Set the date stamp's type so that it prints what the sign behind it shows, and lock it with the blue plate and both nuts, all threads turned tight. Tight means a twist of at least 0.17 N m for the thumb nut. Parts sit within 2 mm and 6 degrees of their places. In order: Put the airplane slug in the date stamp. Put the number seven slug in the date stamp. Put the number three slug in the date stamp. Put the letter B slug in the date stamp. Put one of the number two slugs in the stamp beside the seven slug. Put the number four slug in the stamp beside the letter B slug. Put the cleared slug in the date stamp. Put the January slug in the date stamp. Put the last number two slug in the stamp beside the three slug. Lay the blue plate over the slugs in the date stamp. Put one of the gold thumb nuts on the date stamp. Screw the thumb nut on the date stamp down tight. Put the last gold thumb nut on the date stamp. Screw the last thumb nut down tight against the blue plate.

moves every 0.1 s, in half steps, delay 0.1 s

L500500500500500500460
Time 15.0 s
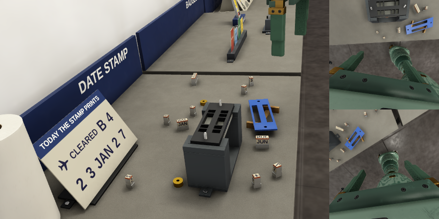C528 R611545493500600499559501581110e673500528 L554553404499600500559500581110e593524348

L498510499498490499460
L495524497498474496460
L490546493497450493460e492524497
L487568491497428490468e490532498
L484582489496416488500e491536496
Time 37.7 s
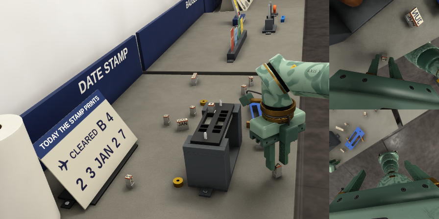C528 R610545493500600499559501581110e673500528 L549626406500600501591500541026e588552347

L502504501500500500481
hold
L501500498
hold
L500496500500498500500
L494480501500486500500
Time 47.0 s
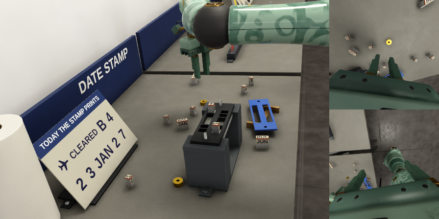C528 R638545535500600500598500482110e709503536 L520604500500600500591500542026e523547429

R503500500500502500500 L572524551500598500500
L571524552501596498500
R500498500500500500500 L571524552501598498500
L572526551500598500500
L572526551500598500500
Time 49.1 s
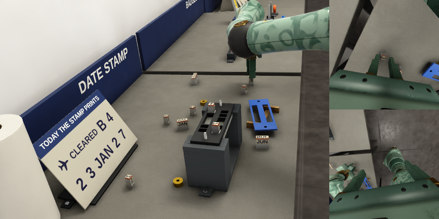C528 R638545535500600500598500481110e709503536 L561625531500600500504500400026e545568460

L501510498
L500504500500500500481
hold
hold
hold
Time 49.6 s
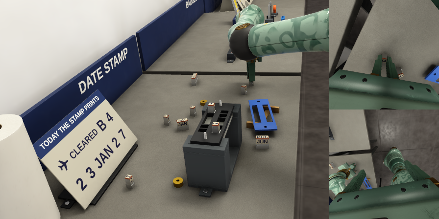C528 R638545535500600500598500481110e709503536 L561627531500600500504500400013e545569460

L500496497500498500500
L498482486500496500500
L491464471500490500500
L477450442500480500500
L468446414500472500500
L460448396500468500500
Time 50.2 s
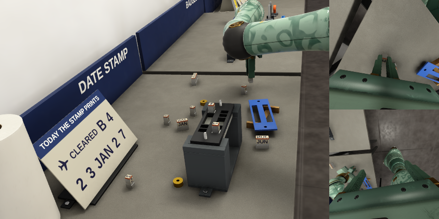C528 R638545536500600500598500481110e709503536 L557617520499600501518501402013e534563450

L459452391498464499500
L460454389497464498500
L460456389497464498500
L459458388498462499500
L459458388498462499500
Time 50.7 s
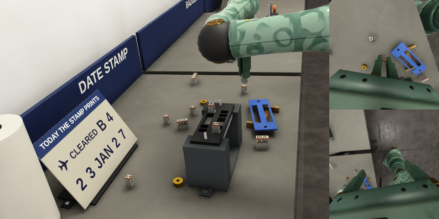C528 R638545535500600500598500481110e709503536 L547606493500600502546502411013e521554421

L459458388497464500500
L458458390497464500500
L458458390498464499500
L460458389498464499500
L459458388497462500500
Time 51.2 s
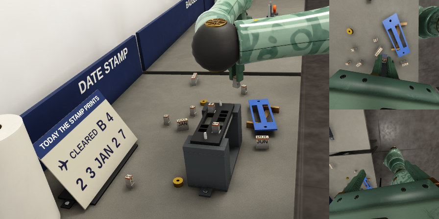C528 R638545535500600500598500481110e709503536 L536595464499600502573502432013e521547389

L457462387497462500500
L457472387498462499500
L460482394498464499500
L468492414497472500500
L478502438497480500500
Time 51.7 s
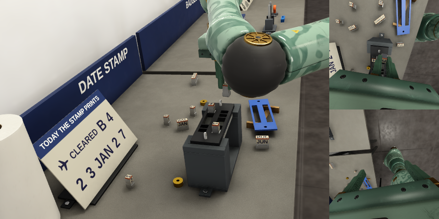C528 R638545535500600500598500481110e709503536 L525588433499600501592501462013e533548362

L487508469
L495508489
L498508499
hold
hold
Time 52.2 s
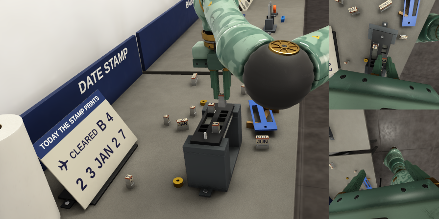C528 R638545535500600500598500481110e709503536 L523590429499600500594501466013e535548358

L501500498
hold
hold
hold
L500502503500498500500
L501508506
